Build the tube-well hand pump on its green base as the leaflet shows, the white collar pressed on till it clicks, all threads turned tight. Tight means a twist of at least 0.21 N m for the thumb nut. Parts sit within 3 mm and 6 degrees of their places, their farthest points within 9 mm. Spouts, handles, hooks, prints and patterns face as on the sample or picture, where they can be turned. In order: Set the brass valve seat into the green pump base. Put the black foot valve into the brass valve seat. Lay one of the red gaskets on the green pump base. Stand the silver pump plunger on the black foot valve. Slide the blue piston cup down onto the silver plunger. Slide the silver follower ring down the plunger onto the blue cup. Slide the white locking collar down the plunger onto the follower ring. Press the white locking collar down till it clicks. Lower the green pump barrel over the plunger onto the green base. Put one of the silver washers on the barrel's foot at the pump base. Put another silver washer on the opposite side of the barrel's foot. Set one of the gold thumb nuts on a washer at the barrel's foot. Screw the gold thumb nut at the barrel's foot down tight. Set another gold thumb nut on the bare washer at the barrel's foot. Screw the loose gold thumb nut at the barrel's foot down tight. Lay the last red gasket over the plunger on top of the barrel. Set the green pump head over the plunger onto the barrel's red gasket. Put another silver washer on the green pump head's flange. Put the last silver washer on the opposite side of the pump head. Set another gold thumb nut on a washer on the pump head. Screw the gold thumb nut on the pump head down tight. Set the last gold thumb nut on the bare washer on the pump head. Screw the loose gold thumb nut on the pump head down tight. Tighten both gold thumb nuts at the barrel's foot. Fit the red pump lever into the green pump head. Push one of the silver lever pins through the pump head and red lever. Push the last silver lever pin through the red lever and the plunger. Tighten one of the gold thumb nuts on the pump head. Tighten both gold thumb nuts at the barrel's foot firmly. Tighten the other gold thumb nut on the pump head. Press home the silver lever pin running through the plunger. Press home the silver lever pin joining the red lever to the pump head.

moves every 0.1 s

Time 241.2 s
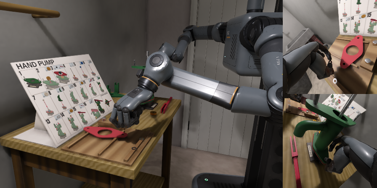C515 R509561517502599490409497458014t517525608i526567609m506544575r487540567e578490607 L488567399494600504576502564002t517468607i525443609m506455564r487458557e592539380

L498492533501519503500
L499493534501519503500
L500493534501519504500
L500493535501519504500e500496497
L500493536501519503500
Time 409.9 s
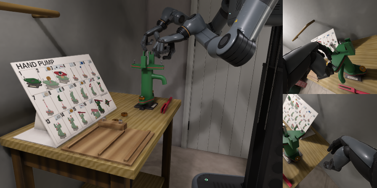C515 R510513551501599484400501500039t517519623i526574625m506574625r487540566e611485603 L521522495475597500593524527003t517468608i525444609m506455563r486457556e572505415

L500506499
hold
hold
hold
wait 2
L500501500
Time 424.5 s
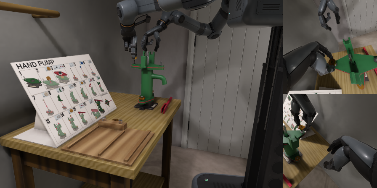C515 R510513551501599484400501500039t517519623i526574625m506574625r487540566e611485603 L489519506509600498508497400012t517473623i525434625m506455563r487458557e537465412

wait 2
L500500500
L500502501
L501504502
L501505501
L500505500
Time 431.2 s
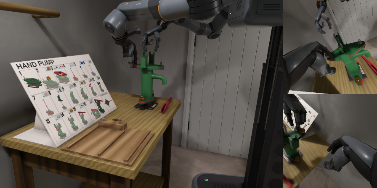C515 R510513551501599484400501500039t517519623i526574625m506574625r487540566e611485603 L487526495517597518487520403020t517480624i526430625m506457575r487460566e541472410

L481501516
L489501521
R500500501 L499501521i501494501
L512500514i501493502
L521499506i501493502
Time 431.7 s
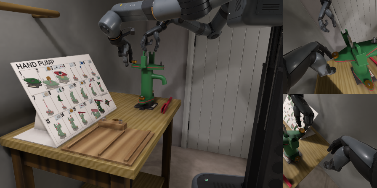C515 R509514551501599484400501500039t517519623i526574625m506574625r487540566e611485603 L482526503517597518487520403020t517479624i526430625m506457575r487460566e538471418

L526500493i500495501e509502476
L523500483
L513500478i500504499
R499500498 L501500479i499507499
R498501499 L489500488i499506499
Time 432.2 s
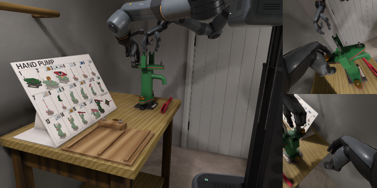C515 R510513551500599484400500500039t517519623i526574625m506574625r487540566e612485603 L491526497516597518487520403023t517480624i526424625m506457575r487460566e542472408

L482501498i500505500
R500500502 L480500509i500502500
L481500516
L489500520
R500501501 L499501521i501494501
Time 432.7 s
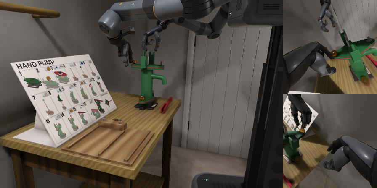C515 R510513551501599484400501500039t517519623i526574625m506574625r487540566e611485603 L482526499517597518487520403018t517480624i525434624m506457575r487460566e538471418

L511501515i501493501
L520500507i501492501
L518500501
L511500498
hold
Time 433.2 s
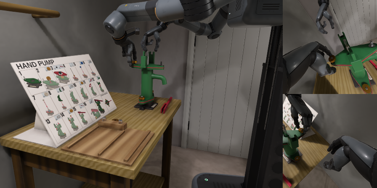C515 R510514552501599484400501500039t517519623i526574625m506574625r487540566e612485603 L486526503517597518487520403024t517479624i526423625m506457575r487460566e539472416

L501500499i500504500
R499500499 L500500499i499506499
L501500498i499507499
L503500497i499508499
L504500496i499508499
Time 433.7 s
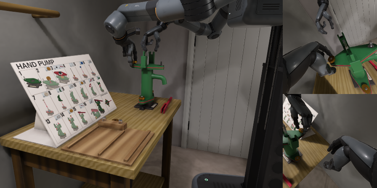C515 R510513551501599484400501500039t517519623i526574625m506574625r487540566e612485603 L487526503517597518487520403024t517480624i526423625m506457575r487460566e540472415

L504500494i499509499e501497492
R500500500 L504500493i499510499
L504499493i499511499
L504500493i499512498
L503500493i499513498
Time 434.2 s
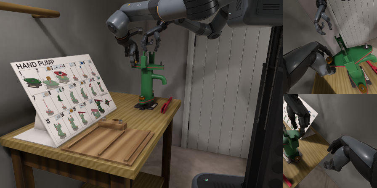C515 R510513552501599484400501500039t517519623i526574625m506574625r487540566e612485603 L490526502517597518487520403023t517480624i526425626m506457575r487460566e541472412

L503500492
L502500492i499511498
L500500492i499509498
L500500494i500505498
L500500495i500501499
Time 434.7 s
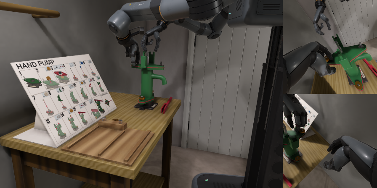C515 R510513551501599484400501500039t517519623i526574625m506574625r487540566e611485603 L491526498517597518487520403017t517480624i525437623m506457575r487460566e542472408

L501500495i501494501
L500500495i501492502
L498500495
L497500496i500496501
L496500497
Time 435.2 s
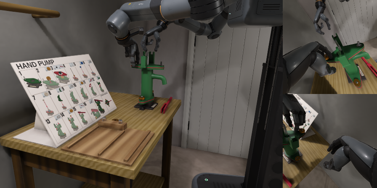C515 R510513551501599484400501500039t517519623i526574625m506574625r487540566e611485603 L490526495517597518487520403020t517479624i526429625m506457575r487460566e543472407

L495500497
L494500498
L494500500
L495499502
L494500502
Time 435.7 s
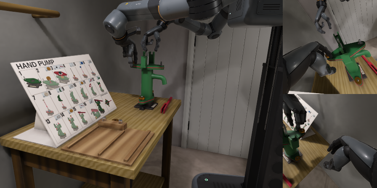C515 R510513551501599484400501500039t517519623i526574625m506574625r487540566e612485603 L488526495517597518487520403020t517479624i526429625m506457575r487460566e542472409

L493500503
L493500504
L494500505i500497500
L495500505i500495501
L495500506
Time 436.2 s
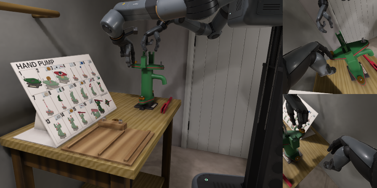C515 R510513551501599484400501500039t517519623i526574625m506574625r487540566e611485603 L485526496517597518487520403019t517479624i525433624m506457575r487460566e540471412

L495500507i501493501
L496500507i501492501
L497500508i501490501
L498500509
L500500509i501488502
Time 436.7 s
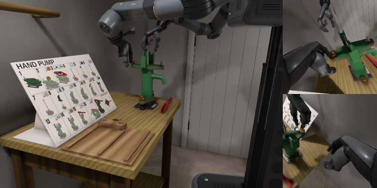C515 R510513551501599484400501500039t517519623i526574625m506574625r487540566e611485603 L482526498517597518487520403018t517479624i525433624m506457575r487460566e539471416

L501500509
L503500510i501487502
L505500510i501488501
L506500508
L507499506
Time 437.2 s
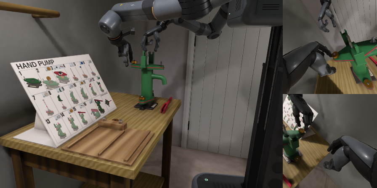C515 R510514551501599484400501500039t517519623i526574625m506574625r487540566e612485603 L482526502517597518487520403024t517479624i526422626m506457575r487460566e538471418

L507499504i500498500
L507500502i500503499
L506500500i499507499
R500500499 L505500499i499508499
R500500499 L506500498i499509500
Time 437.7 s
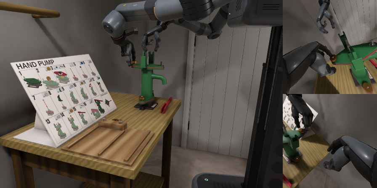C515 R510514551501599484400501500039t517519623i526574625m506574625r487540566e612485603 L485526503517597518487520403024t517480624i526422625m506457575r487460566e539472417

L508500497i499509499
L508500496i499510499
L506500495i499511499
L505501494i499511498
L504501493i499512498e501497492
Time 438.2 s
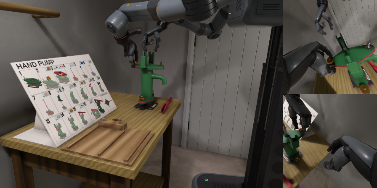C515 R510513551501599484400501500039t517519623i526574625m506574625r487540566e611485603 L489526503517597518487520403023t517480624i526424626m506457575r487460566e540473413

L503501493i499512498
L502500493i499512498
L502500492i499512498
R500500500 L501500492i499511498
R500500500 L500500492
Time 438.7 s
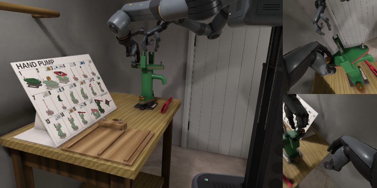C515 R510513551501599484400501500039t517519623i526574625m506574625r487540566e611485603 L491526500517597518487520403020t517480624i526431625m506457575r487460566e541472410

L500500493
L500500494i500502499
L500500495i501494501
L499499495i501491502
L498499495
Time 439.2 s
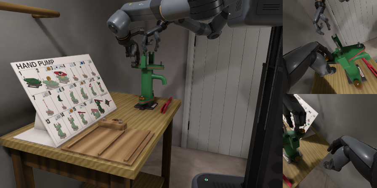C515 R510513551501599484400501500039t517519623i526574625m506574625r487540566e611485603 L491526497517597518487520403019t517479624i525432624m506457575r487460566e542472407

L497500496
L496500497
L495500498
L495500498
L495500499
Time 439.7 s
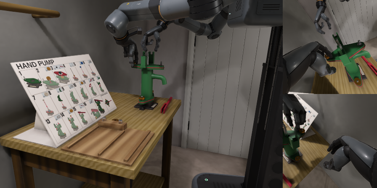C515 R510513551501599484400501500039t517519623i526574625m506574625r487540566e612485603 L489526495517597518487520403020t517479624i526429625m506457575r487460566e542472408

L494500500
L494500502
L493500503i500499500
L492500504i500498500
L493500504i500496500
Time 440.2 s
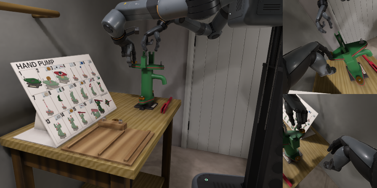C515 R510513551501599484400501500039t517519623i526574625m506574625r487540566e612485603 L486526495517597518487520403019t517479624i525432625m506457575r487460566e541471411

L495500505
L496500505i501494500
L497500505i501493501
Li501492501
Li501491502
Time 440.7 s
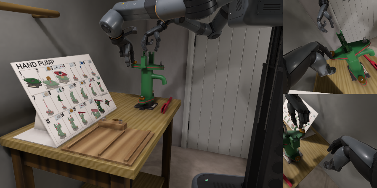C515 R510513551501599484400501500039t517519623i526574625m506574625r487540566e611485603 L484526496517597518487520403019t517480624i525433624m506457575r487460566e540471413

Li501490502
Li501489502
Li501489502
L497500503t500499500
L492500501i501489501
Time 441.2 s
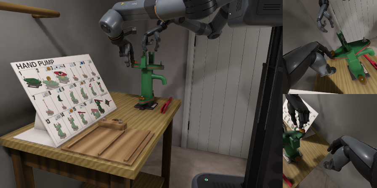C515 R510513551501599484400501500039t517519623i526574625m506574625r487540566e611485603 L484526496517597518487520403020t517479624i526431625m506457575r487460566e539471414

L491500506i501490501
L494500516
L500500522499499500500
L509499521498497500500i500498500
L511499514497494501500i500506499
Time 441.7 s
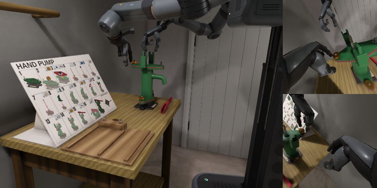C515 R510514552501599484400501500039t517519623i526574625m506574625r487540566e612485603 L482526503517597517489519402024t517479624i526421626m506457575r487460566e538471419

R500499499 L508499505496490501500i499507499
L505499500495487500500i499506499e503494483
L505499500494486499500
L505499502494487500500
R501501501 L506499503494487500500
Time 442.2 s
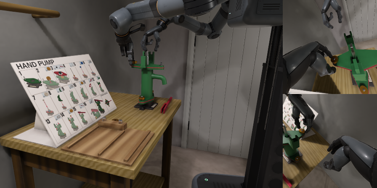C515 R510513551501599484400501500039t517519623i526574625m506574625r487540566e611485603 L485525505514598510511509401020t517479624i526429625m506457575r487460566e539469412

L505498502494487500500
L505498502495487500500
L505499501494486500500
L505500501494486500500
L503499501496490500500
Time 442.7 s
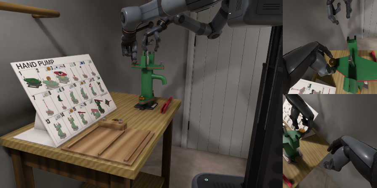C515 R510513551501599484400501500039t517519623i526574625m506574625r487540566e612485603 L488525505512599503532499405020t517479624i526429625m506457575r487460566e540466408

hold
hold
hold
Lt500494499i500504500
hold
L501500500i500504500
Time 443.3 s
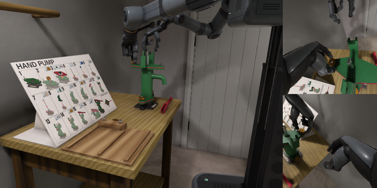C515 R510513551501599484400501500039t517519623i526574625m506574625r487540566e612485603 L488525505513599502538497408015t517475623i525431625m506457575r487460566e540466408

Lt500496500i500504500
Lt501493498i500508498m500500499
Lt503476492i498523491m500500497r500500498
Lt505462483i497537481r500500497
Lt506459480i497539478m500500497
Lt507459480i497540478m500500497r500500497
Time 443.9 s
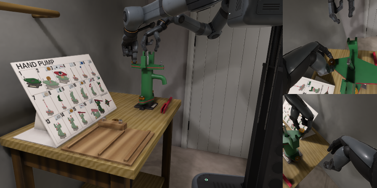C515 R510514551501599484400501500039t517519623i526574625m506574625r487540566e612485603 L489525505513599502538497408009t514471622i525435624m506456572r487460564e540466408

Lm500500497r500500497
Lm500500497
Lm500500497r500500497
hold
L498499499499504500500t512461480m500500497r500499497
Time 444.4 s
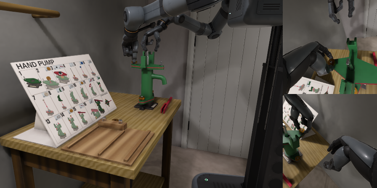C515 R510513551501599484400501500039t517519623i526574625m506574625r487540566e612485603 L489525505513599502538497408008t512470622i525435624m506456567r487460560e540467408

L498500500499511500500
L498500500500517500500
L499499500500519500500i497540477m500499498r500499499
L499499501500519500500
L499500501500519500500
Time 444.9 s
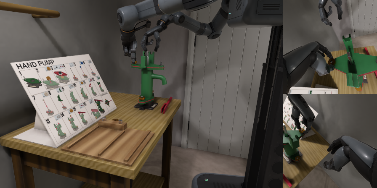C515 R510513551501599484400501500039t517519623i526574625m506574625r487540566e612485603 L489525506512599498513496401009t515470622i525434624m506456564r487458557e537465413

L500499501500519500500r500499499
L500499501500519500500
L501500501500519499500
L502500501499519499500
L503499500499519500500
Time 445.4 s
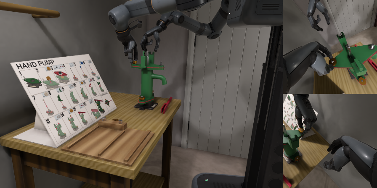C515 R509514551501599484400501500039t517519623i526574625m506574625r487540566e612485603 L488525506511599494479497402007t514468622i525435624m506455564r486457557e535465422

L504499499500519500500
L505499499500519500500e494493520
L505499499499519500500
L505499499499517499500t511463481
L505499498499512499500
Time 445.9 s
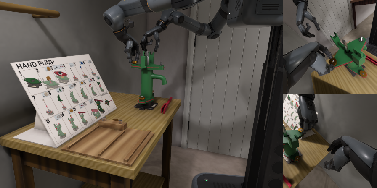C515 R509514552501599484400501500039t517519623i526574625m506574625r487540566e612485603 L488525507509599492449497414008t516469622i525435624m506455564r486457557e532462433

L505499497499509500500
L505499497499508500500
L504500497499507500500
L503500498499506500500
L503500498499509500500
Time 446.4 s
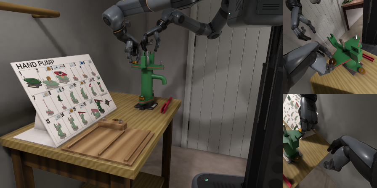C515 R510514551501599484400501500039t517519623i526574625m506574625r487540566e612485603 L488525507507599490438497421008t516469622i525434624m506455564r486457557e532461438

L504500498500514500500
L504499498500513500500
L503499498499508500500
L503500498
hold
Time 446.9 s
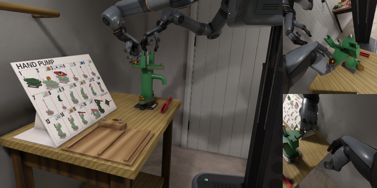C515 R510514551501599484400501500039t517519623i526574625m506574625r487540566e612485603 L488525507506599489427497432009t519470623i525435624m506455564r486457557e532460444

hold
L501499499500500500500
hold
Lt505461480
hold
L501499500500500500500
